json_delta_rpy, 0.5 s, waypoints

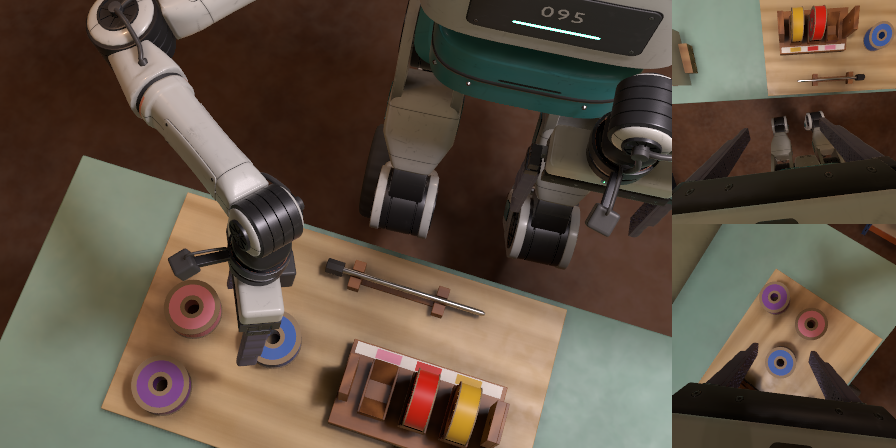R 507 -294 111, 21 -14 -97, -91 -38 -14, 94. L 323 72 244, 0 0 -100, 0 -100 0, 128. Camera 745 -121 1272, -32 -7 -95, -23 97 0

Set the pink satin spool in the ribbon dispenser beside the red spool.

{"right": {"position": {"x": -15.7, "y": -80.2, "z": -29.5}, "rotation": {"roll": -31.4, "pitch": -5.7, "yaw": 10.8}}, "left": {"position": {"x": 0.1, "y": 0.1, "z": 0.0}}}
